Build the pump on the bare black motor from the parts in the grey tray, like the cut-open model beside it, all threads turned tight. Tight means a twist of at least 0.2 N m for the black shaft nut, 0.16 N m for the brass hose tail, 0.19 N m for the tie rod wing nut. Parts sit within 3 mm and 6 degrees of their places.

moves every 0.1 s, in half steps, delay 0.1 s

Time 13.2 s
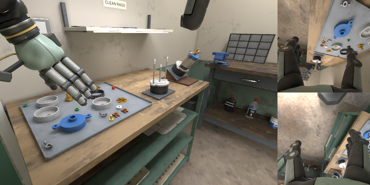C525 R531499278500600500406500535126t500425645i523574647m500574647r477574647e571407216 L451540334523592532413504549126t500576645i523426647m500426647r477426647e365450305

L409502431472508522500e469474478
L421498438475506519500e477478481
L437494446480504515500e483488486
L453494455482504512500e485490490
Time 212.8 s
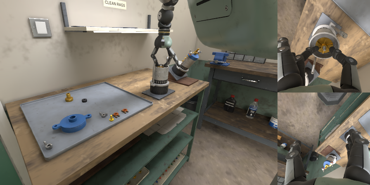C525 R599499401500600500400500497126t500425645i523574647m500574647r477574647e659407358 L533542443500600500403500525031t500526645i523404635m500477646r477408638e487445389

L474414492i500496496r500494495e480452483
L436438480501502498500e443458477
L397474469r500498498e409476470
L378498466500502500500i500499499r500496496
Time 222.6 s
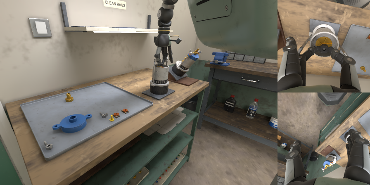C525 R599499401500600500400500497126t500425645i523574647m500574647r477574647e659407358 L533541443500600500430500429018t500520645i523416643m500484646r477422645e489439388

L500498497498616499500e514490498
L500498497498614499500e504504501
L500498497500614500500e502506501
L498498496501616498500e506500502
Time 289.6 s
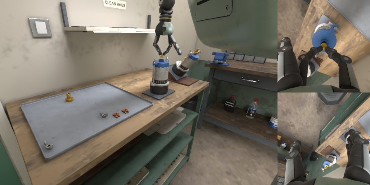C525 R599499401500600500400500497126t500425645i523574647m500574647r477574647e659407358 L533527443500600500403500526004t500512645i523409639m500490647r477409639e488434387

hold
hold
hold
L500504497
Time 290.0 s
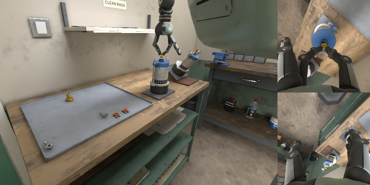C525 R599499401500600500400500497126t500425645i523574647m500574647r477574647e659407358 L533527443500600500403500526004t500512645i523409639m500490647r477409639e487434387

L500506497
L500508497498500499500
L500508497
L498508496
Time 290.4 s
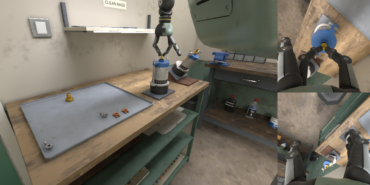C525 R599499401500600500400500497126t500425645i523574647m500574647r477574647e659407358 L533529443500600499403500525004t500512645i523409639m500490647r477409639e488435387

L498506496
hold
hold
hold
L500504497
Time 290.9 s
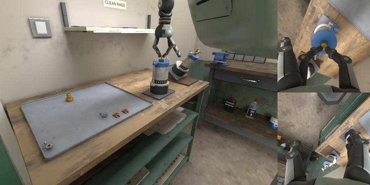C525 R599499401500600500400500497126t500425645i523574647m500574647r477574647e659407358 L533530443500600499403500525004t500512645i523409639m500490647r477409639e488436387

L498510499
L498508499
hold
hold
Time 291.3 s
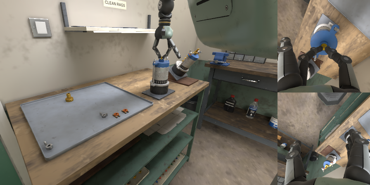C525 R599499401500600500400500497126t500425645i523574647m500574647r477574647e659407358 L533532443500600499403500526004t500512645i523409639m500490647r477409639e488437388

Lt500496498m500507497
Lt500499499m500502499
Lt500501500m500499500
hold
Lt500501500m500499500
Lt500501500
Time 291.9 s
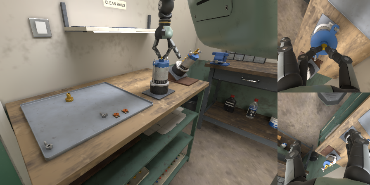C525 R599499401500600500400500497126t500425645i523574647m500574647r477574647e659407358 L533532443500600499403500526006t500513645i523409639m500489647r477409639e488437388

Lt500504500m500497500
Lt500507500i500496497m500494500r500496497
Lt500506500i500493495r500493495
Lt500504500
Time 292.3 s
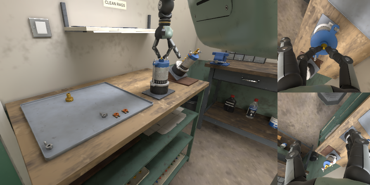C525 R599499401500600500400500497126t500425645i523574647m500574647r477574647e659407358 L533532443500600499403500525012t500516645i523409638m500486647r477408638e488437388

Li500494495r500494495
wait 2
L498496496i500496497r500496497
L498490496
L500470497i500496497r500496496
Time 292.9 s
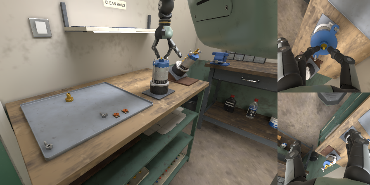C525 R599499401500600500400500497126t500425645i523574647m500574647r477574647e659407358 L533532443500600499403500526019t500519645i523403634m500482647r477402633e488437388

L500454497i500496497r500497497
L500464497
hold
hold
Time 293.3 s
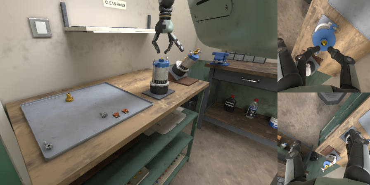C525 R599499401500600500400500497126t500425645i523574647m500574647r477574647e659407358 L533525443500600499403500525019t500519645i523399630m500482647r477398630e488433386

hold
hold
L480498493t500501500
L456498489t500504500m500496500
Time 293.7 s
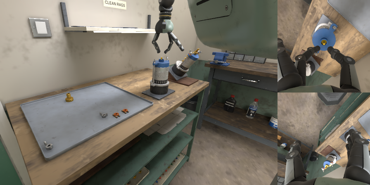C525 R599499401500600500400500497126t500425645i523574647m500574647r477574647e659407358 L533525443500600499403500526019t500519645i523398629m500482647r477398629e488434386

L424498486t500508500m500492500
L398500482t500510500m500489500e424490479
L381502478t500512500m500488500e413492471
L379506471e412496465
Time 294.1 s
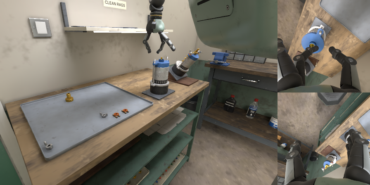C525 R599499401500600500400500497126t500425645i523574647m500574647r477574647e659407358 L518525441500600499403500525031t500525645i523398629m500476647r477398629e475432383

L390522455500500500500m500495499
L404538438
L423554425
L440566414
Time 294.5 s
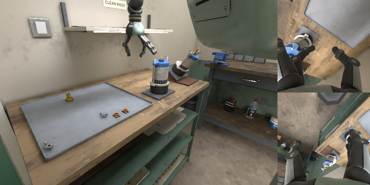C525 R599499401500600500400500497126t500425645i523574647m500574647r477574647e659407358 L494530432501600500403501526048t500533645i523398629m500468647r477398629e454433374

L450570411e434532459
L451570412e433546456
L446570413e434558451
L440568419e435562443
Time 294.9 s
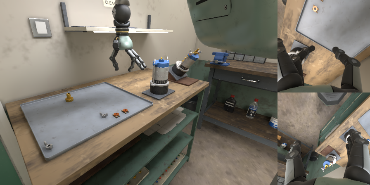C525 R599499401500600500400500497126t500425645i523574647m500574647r477574647e659407358 L481545414500600500403500526049t500534645i523398629m500468646r477398629e437441364

L425564433e440560436
L409558449e443558428
L395546473500502500500e457544436
L387534497e471530451
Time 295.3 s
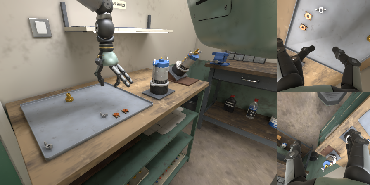C525 R599499401500600500400500497126t500425645i523574647m500574647r477574647e659407358 L464560399500600500403501525049t500534645i523398629m500468646r477398629e422454349

L381524517e483526469
L385516529
L384512534
L386510535
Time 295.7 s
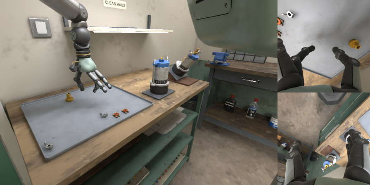C525 R599498401500600500400500497126t500425645i523574647m500574647r477574647e659407359 L439566402501600499403501526049t500534645i523398629m500468646r477398629e418460341

L392512532
L405516528
L437528520
L472536509
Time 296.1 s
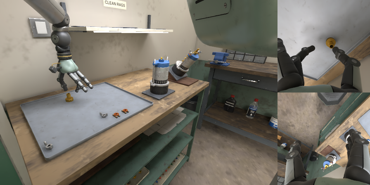C525 R599499401500600500400500497126t500425645i523574647m500574647r477574647e659407359 L415570410501600499404501526049t500534645i523398629m500468646r477398629e420462345

L493524500
L500506497
hold
hold
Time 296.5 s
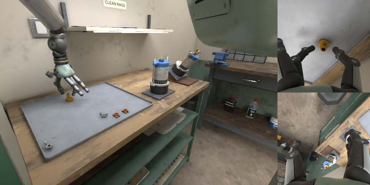C525 R599499401500600500400500497126t500425645i523574647m500574647r477574647e659407359 L411575411500600499404501526049t500534645i523398629m500468646r477398629e421465348

hold
hold
L506496499
L507496500
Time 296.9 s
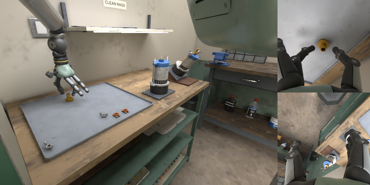C525 R599499401500600500400500497126t500425645i523574647m500574647r477574647e659407359 L411575411500600499404500526049t500534645i523398629m500468646r477398629e421465348

hold
hold
hold
L501518498
L501536498
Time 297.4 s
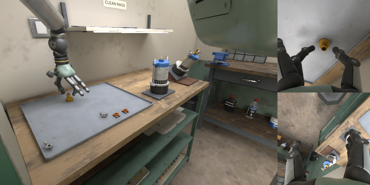C525 R599499401500600500400500497126t500425645i523574647m500574647r477574647e659407359 L411575412500600499404500526049t500534645i523398629m500468646r477398629e421465348

L501536498
L503524500
L503512500
L502502497
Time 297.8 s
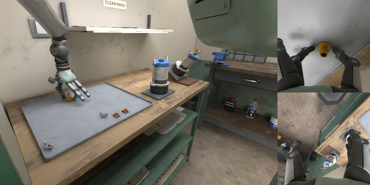C525 R599499401500600500400500497126t500425645i523574647m500574647r477574647e659407359 L411582412500600499404500526049t500534645i523398629m500468646r477398629e423469351

hold
hold
Lt500498500m500501500
Lt500494500m500505500
Lt500491500m500508500
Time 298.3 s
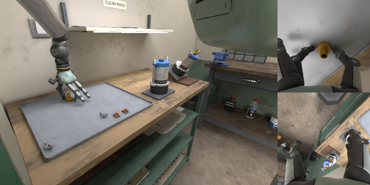C525 R599499401500600500400500497126t500425645i523574647m500574647r477574647e659407359 L411583412500600500404500526048t500534645i523398629m500468646r477398629e423469351

Lt500489500m500511500
Lt500496499i500501501m500504499r500500501
Lt500493498i500505504m500507498r500504504
Lt500492497i500506505m500510496r500506505
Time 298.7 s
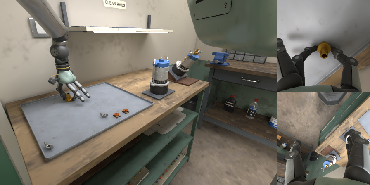C525 R599499401500600500400500497126t500425645i523574647m500574647r477574647e659407359 L411583412500600500403500526036t500529645i523398629m500475646r477397629e423469351

Li500506505r500508506
Lt500491498i500506505m500511497r500507506
Lt500491498i500506505m500510498r500506505
Li500507505r500507504
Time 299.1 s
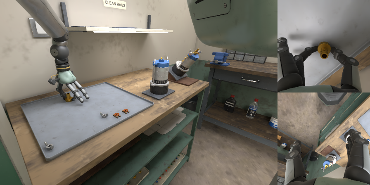C525 R599499401500600500400500497126t500425645i523574647m500574647r477574647e659407359 L411583412500600500404500526033t500527644i523405635m500477645r477405636e423469351

Li500507505r500507504
Li500504503m500511497r500504502
Li500504502
L501496498i500501501
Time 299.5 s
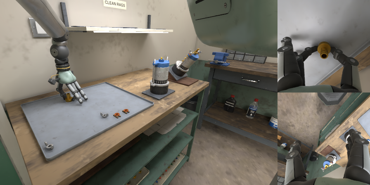C525 R599499401500600500400500497126t500425645i523574647m500574647r477574647e659407359 L411583412500600500404500526032t500527644i523411640m500477646r477416643e423469351

L501492498
L503480500i500502501
L506462499502498501500i500501500
L519436494502492501500
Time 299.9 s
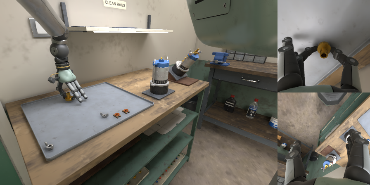C525 R599499401500600500400500497126t500425645i523574647m500574647r477574647e659407359 L411580412500600500403500526032t500527644i523414642m500477646r477416643e423468350

L539422486500486500500i500502501
L572438474500472500500i500504502
L602466466500460500500
L614482465498454499500e494492491
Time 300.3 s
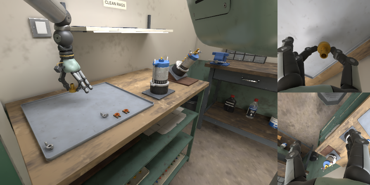C525 R599499401500600500400500497126t500425645i523574647m500574647r477574647e659407359 L422568408500600500401500510032t500527644i523416643m500477646r477416643e418463343

L617484465498452499500i500503501
L616484466499452502500
L619482469500450500500i500503501
L617472482500448500500i500503501
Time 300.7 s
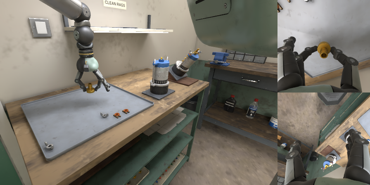C525 R599499401500600500400500497126t500425645i523574647m500574647r477574647e659407359 L448564401499600500403499474032t500527644i523420644m500477646r477416643e417462341

Re496500502 L613462499498444499500e529488557
L604452526498442499500e540472572
L593440548500442500500e553452578
L575434564500446500500e563444578
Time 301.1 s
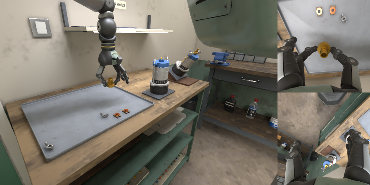C525 R599499401500600500400500497126t500425645i523574647m500574647r477574647e659407359 L471556403500600500422500437032t500526644i523422645m500477646r477416643e423459352

L561430574500450500500e567434569
L554428579500452500500e572438565
L549428583500452500500e576446558
L554428584501452498500e581450554
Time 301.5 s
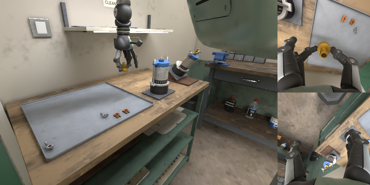C525 R599499401500600500400500497126t500425645i523574647m500574647r477574647e659407358 L485541420500600499451499413032t500526644i523422645m500477646r477416643e438446366

L559434580502452501500e591452551
L576444570502454501500e595470552
L595458556502456501500e603476548
L609478537500460500500e602486542
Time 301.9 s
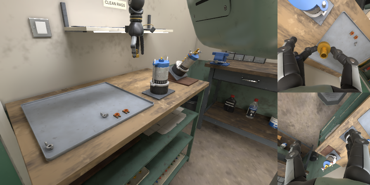C525 R599499401500600500400500497126t500425645i523574647m500574647r477574647e659407358 L500528437500600500485500401032t500526644i523422645m500477646r477416643e456436377

L613488523503466500500e597502539
L609496515503470500500e589514533
L595500510500474500500e582518526
L571504506500480500500e567520520
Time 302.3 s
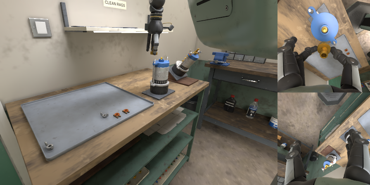C525 R599499401500600500400500497126t500425645i523574647m500574647r477574647e659407358 L524526442500600500510500401032t500526644i523422645m500477646r477416643e477435385

L545512502501488498500e542516513
L519508501501494498500
hold
hold
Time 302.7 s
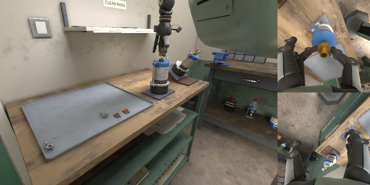C525 R599499401500600500400500497126t500425645i523574647m500574647r477574647e659407358 L533528443500600499519499402032t500526644i523422645m500477646r477416643e487437388

hold
hold
hold
L498498496
L496498495
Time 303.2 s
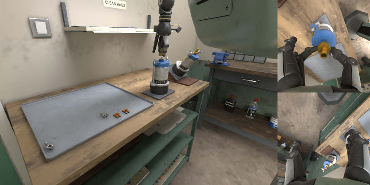C525 R599499401500600500400500497126t500425645i523574647m500574647r477574647e659407358 L533528443500600500519500402032t500526644i523422645m500477646r477416643e487437388

L495498497
hold
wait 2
L498500496
L499502494
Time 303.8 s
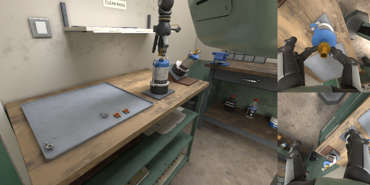C525 R599499401500600500400500497126t500425645i523574647m500574647r477574647e659407358 L532528443500600500519500402032t500526644i523422645m500477646r477416643e486437388

L499504494
L500508497
L500510497
L500508497
